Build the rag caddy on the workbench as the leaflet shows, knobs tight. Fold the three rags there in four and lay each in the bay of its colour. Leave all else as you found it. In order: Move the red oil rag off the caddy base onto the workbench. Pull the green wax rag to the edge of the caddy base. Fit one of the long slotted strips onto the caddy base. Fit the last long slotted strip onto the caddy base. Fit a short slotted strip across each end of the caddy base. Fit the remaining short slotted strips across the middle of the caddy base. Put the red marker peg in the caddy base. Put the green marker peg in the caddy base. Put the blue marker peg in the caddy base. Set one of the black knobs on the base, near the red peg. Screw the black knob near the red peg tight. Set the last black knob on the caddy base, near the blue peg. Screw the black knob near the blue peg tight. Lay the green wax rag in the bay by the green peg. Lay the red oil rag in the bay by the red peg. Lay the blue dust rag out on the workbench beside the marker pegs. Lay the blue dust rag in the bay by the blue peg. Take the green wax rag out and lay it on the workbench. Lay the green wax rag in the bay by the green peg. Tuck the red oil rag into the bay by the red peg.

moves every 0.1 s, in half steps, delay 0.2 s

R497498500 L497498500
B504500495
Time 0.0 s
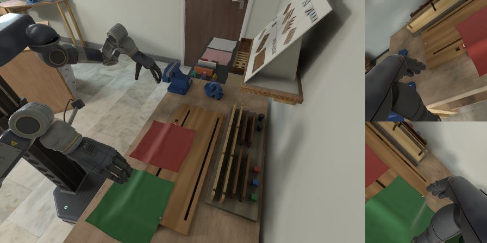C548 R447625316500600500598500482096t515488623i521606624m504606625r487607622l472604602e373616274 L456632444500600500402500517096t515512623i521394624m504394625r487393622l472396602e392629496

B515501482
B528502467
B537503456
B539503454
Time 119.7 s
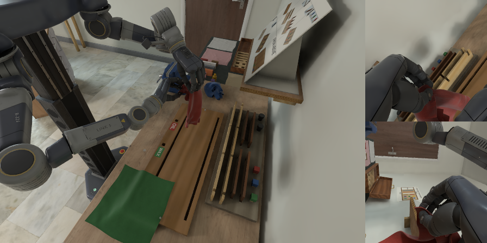C548 R500614397585534540479453585000t516543621i521558624m504559624r487557622l472559609e409596300 L508599382512598487430518569000t515454621i521441624m504440624r487443621l473441609e478597473

Rt501510496i500492497l500498500
Rm500496499r500499500
Rt501511496r500499500
hold
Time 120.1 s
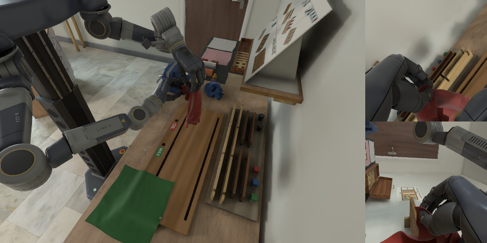C548 R500614397585534540479453585000t516544622i521558624m504559625r487555622l472557609e409596300 L508599382512598487430518569000t515454621i521441624m504440624r487443621l473441609e478597473

Rr500499500
Ri499491497 Lt501498499i499505499m500501500r500498500l500498500
Lt500508502i499500500m500499501r500496500l500495500
Rm501496498l500499500 Lt500514503i500497501m500498501r500495500l500494500
Ri500490497 Lt500514503i500496501
Lt500508502
Rm500496499 Lt500506500i500495500m500495500r500495500l500496500
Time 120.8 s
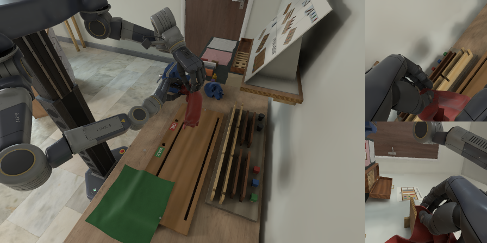C548 R500614397585534540479453585000t516544622i520558625m504558624r487554622l472556609e409596300 L508599382512598487430518569010t515464623i521439625m504438625r487439621l473436609e478597473

Rr500499500 Lt500504500m500496500l500496500
Rt501512495
Rm500496498
Lt500504500i500496500m500496500r500496500l500495500
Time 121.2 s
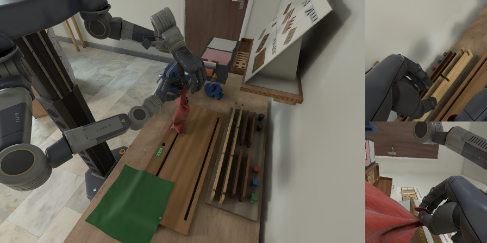C548 R500614397585534540479453585000t516543622i521558625m504558625r487554622l472556609e409596300 L508599382512598487430518569023t515472624i521434625m504434625r487434621l473432609e478597473

Lt500504500l500496500
hold
hold
Lt500505500i500495500m500495500r500495500l500495500
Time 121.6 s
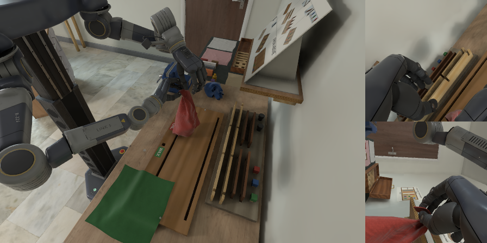C548 R500614397585534540479453585000t516543622i521558625m504558624r487553622l472556609e409596300 L508599382512598487430518569030t515476624i521430625m504431625r487430621l473428609e478597473

hold
Li500497500r500497500l500497500
hold
hold
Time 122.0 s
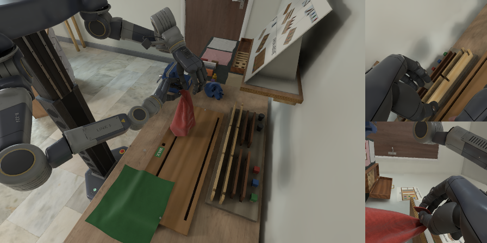C548 R500614397585534540479453585000t516543622i521558625m504558624r487553622l472556609e409596300 L508599382512598487430518569039t515480624i521426625m504426625r487425621l473423609e478597473

hold
hold
hold
L497500500
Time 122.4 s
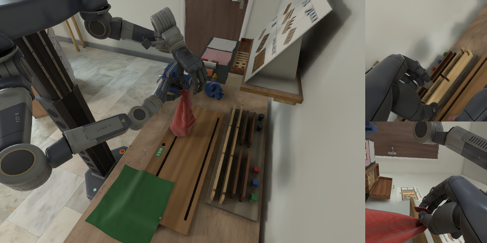C548 R500614397585534540479453585000t516543622i521558625m504558624r487553622l472556609e409596300 L508599382512598487430518569040t515481624i521426625m504425625r487425621l473423609e478597473

hold
hold
hold
R494502498 L497486503t500502500i500498500m500499500r500498500l500498500
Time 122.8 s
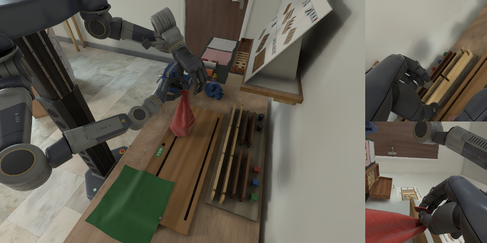C548 R500614397585534540479453585000t516543622i521558625m504558624r487553622l472556609e409596300 L508599382512598487430518569040t515481624i521426625m504425625r487425621l473423609e478597473

R490504496 L498470509499500499500t500504500i500496500m500496500r500496500l500496500
R487504494502502504500 L499456516497500497500t500504500
R484502491505504507500 L500450524496502496500t500503500i500497500m500497500r500497500l500497500
R485496487509508514500 L500458533496502496500t500502500i500498500m500498500r500498500
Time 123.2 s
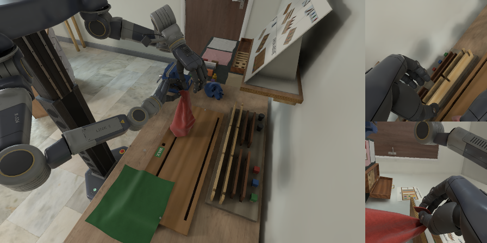C548 R499614396585534540479452585000t516543622i521558625m504558624r487553622l472556609e407596299 L508595383513598486430519569045t515483624i521423625m504423625r487422621l473420609e479594473

R488490487513510522500 L501472538496502496500t500502500i500498500m500498500r500498500l500498500e495494530
R491486486514512526500 L500482543496504496500
R492484488514514526500 L500488543
R492484488514514523500 L499490540497502497500
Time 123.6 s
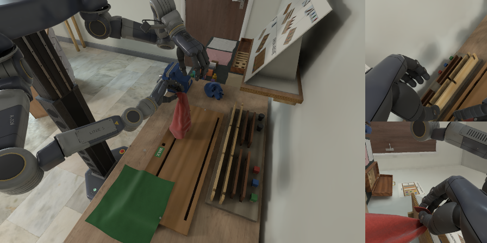C548 R496614393582542538491444582000t516543622i521558625m504558624r487553622l472556609e403595297 L508587390516597483432523570051t515486624i521420625m504420625r487420621l472418610e478593479

R492484488514512523500 L499492537497504497500t500501500i500499500m500499500r500499500l500499500
R494484486516512525500 L499492537497504497500
R494482486516514525500 L498492538497502497500i500499500
R494482486514514523500 L498492538497502497500
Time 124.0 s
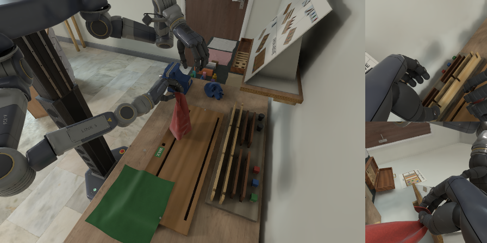C548 R495611390577553535510435576000t516543622i521558625m504558624r487553622l472556609e401592295 L509585399517596480434526571052t515487624i521420625m504419625r487419621l472417609e475596485

R492484488513512525500 L498492538496504496500t500501500i500499500r500499500
R492484488513512525500 L498494538
R494484486514514523500 L498496538497502497500m500499500l500499500
R495482485514514523500 L496500534498504496500e480514525
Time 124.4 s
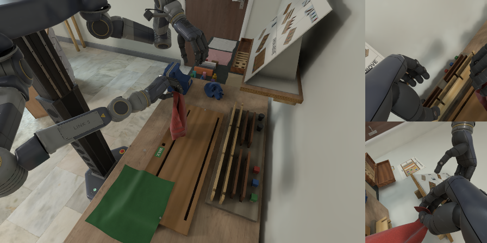C548 R493608387569564534530432566000t516543622i521558625m504558624r487553622l472556609e399587293 L509584407519595477437530571053t515487624i521419625m504419625r487418621l472416609e471600491

R496480486516512525500 L493504532496504496500e476516527
R496478486516512525500 L492508530496504496500e474524520
R498478487513512522500 L492510527497504497500
R500486492506508514500l500499500e501486499 L494506516499502499500
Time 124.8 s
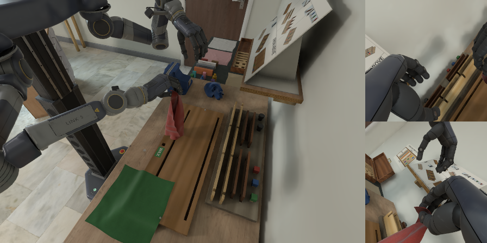C548 R492605384560572536549432554000t515543622i521558625m504558624r487553622l472556609e399581292 L509584415521594474439534572054t515488624i521418625m504418625r487418621l472415609e466604496

Re500512500 L496502504
Re499534504
Re496542504
R496498499500500500500e496544507 Lt500501500r500499500
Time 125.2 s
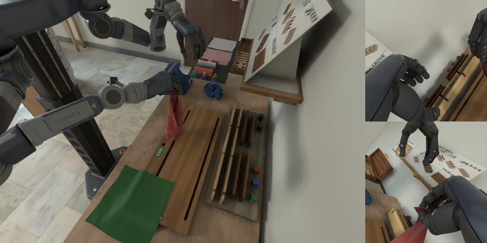C548 R492602383555575536558435549000t515543622i521558625m504558624r487553622l472555609e398583292 L508586418522594472441535572054t515488624i521418625m504418625r487418621l472415609e464606497

R497490495506504508500e498528506 L493508507499502499500
R499478489511510518500 L488520516497504497500
R501472484514512523500 L483530519496504496500
R502470486514512523500 L483534517494506498500
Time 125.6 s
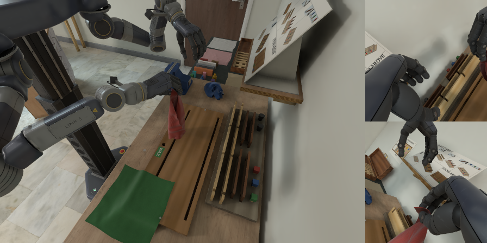C548 R492601381552577538562436545000t515543622i521558625m504558624r487553622l472555609e397588293 L507587418522593472442536573055t515488624i521418625m504418625r487417621l472415609e461609498

R503470484513514525500i499490497 L482538514494506498500
R503470484514514526500 L481540512496506496500
R503470481516512525500t502513495m500496499 L480540514496506496500
R503470481514512523500m500495499r500499500e508466500 L480538514497506497500
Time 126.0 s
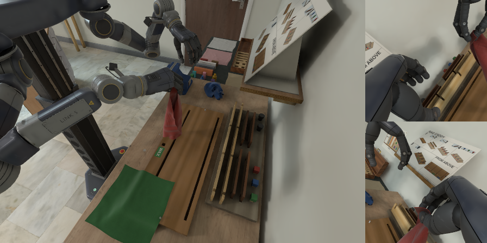C548 R493595378541581541577445532000t515543622i521557625m504558624r487553622l472555609e399583292 L504595422523592467446540574055t515489624i521418625m504418625r487417621l472415609e451621498

R502470483514514523500i500490496e510466501 L481538515497506497500
R503468484514514523500t502514494l501499500e507470501 L481540515496506496500e444540488
R503470484514512523500r500499500e510474504 L481540512494506498500
R502470483513512525500e509472502 L481538512494506498500
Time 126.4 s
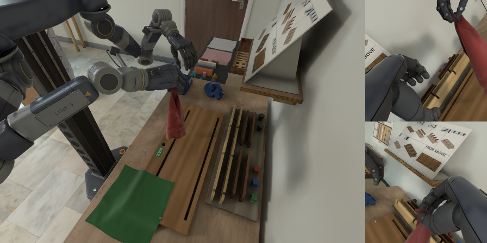C548 R494589374530583547589457518000t515542622i521557625m504557625r487553622l472555609e400576292 L500604424524590463450544575055t515489624i521418625m504418625r487417621l472415609e440631496

R503472481514512526500e509474502 L480540514497506497500e443534471
R503470481514512523500 L481538512497506497500e441528467
R501476487512510519500 L484532509497504497500e456522471
R500484492508508515500 L488522508499502499500
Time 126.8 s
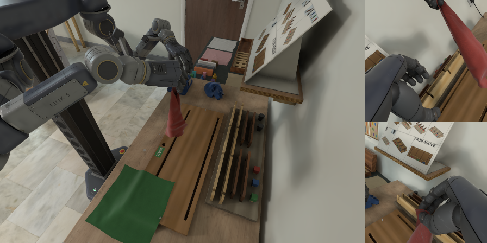C548 R495582371519582554596474506000t515542622i521557625m504558625r487552622l473554609e402570293 L496612427525588459455548575055t515489624i521418625m504418625r487417621l472415609e426638490

R500488494 L493510505499502499500
R499494499501502501500 L497504503
hold
hold
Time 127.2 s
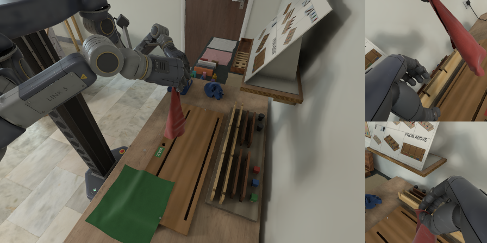C548 R495579369514581557598482500000t514542622i521557625m504558625r487552622l473554609e402568293 L495617428525586456457550575055t515489624i521418625m504418625r487417621l472415609e422641487

Rt503515494
hold
hold
hold
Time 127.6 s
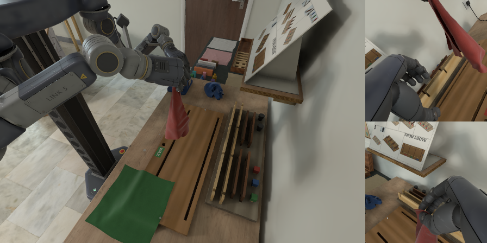C548 R495579369515581557598482500000t514542622i521557625m504558625r487552622l473554609e402568293 L495617428525587456457550575055t515489624i521418625m504418625r487417621l472415609e422641487

hold
hold
hold
hold
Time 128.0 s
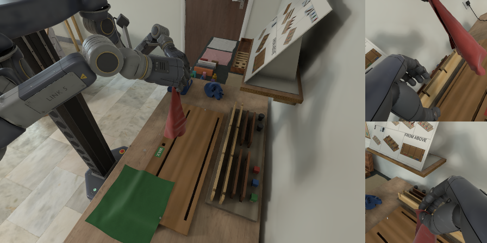C548 R495579369515581557598482500000t514543623i521557625m504558625r487552622l473554609e402568293 L495617428525587457457550575055t515489624i521418625m504418625r487417621l472415609e422641487

hold
hold
hold
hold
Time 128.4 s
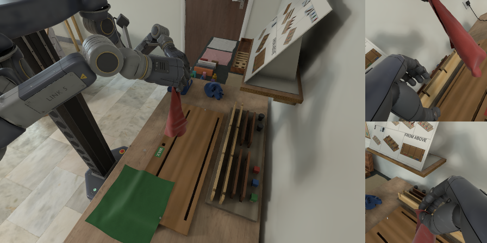C548 R495579369515581557598482500000t514543623i521557625m504558625r487552622l473554609e402568293 L495617428525587457457550575055t515489624i521418625m504418625r487417621l472415609e422641487

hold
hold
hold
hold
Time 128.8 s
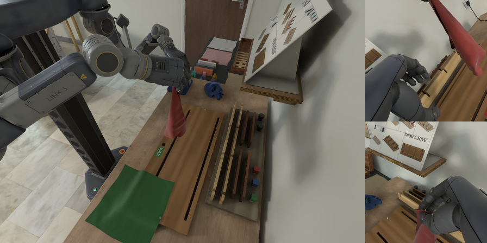C548 R495579369515581557598482500000t514543623i521557625m504558625r487552622l473554609e402568293 L495617428525587457457550575055t515489624i521418625m504418625r487417621l472415609e422641487

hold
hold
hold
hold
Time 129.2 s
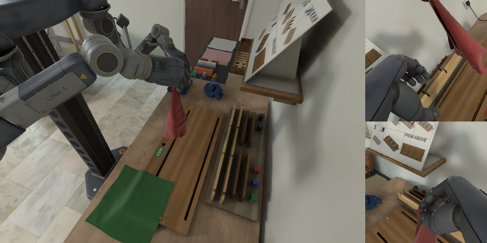C548 R495579369515581557598482500000t514543623i521557625m504558625r487552622l473554609e402568293 L495617428525587457457550575055t515489624i521418625m504418625r487417621l472415609e422641487

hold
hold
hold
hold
